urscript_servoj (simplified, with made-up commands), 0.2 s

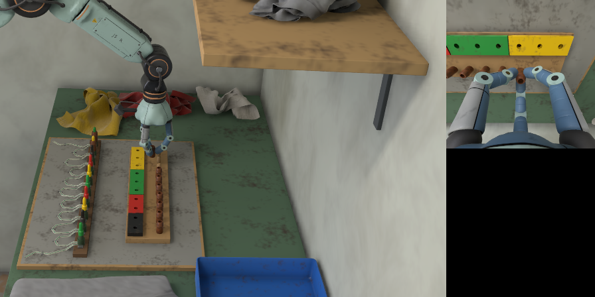R joints -8 52 71 -1 52 -51, 610 86 890, 0 0 -100, 51 86 0, 11, tips 0 -13 146, 12 7 146, -11 7 145. Torso joints 306. Base. Camera 556 -1575 1861, 13 86 -50, 99 -10 8
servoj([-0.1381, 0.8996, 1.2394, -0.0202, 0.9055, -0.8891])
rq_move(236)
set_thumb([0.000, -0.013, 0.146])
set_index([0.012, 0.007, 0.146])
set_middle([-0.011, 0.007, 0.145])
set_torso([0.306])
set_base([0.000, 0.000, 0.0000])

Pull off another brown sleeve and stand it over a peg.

servoj([-0.1301, 0.9556, 1.1463, -0.0206, 0.9345, -0.8966])
rq_move(255)
set_thumb([0.000, 0.004, 0.137])
set_index([-0.009, -0.007, 0.131])
set_middle([0.009, -0.004, 0.132])
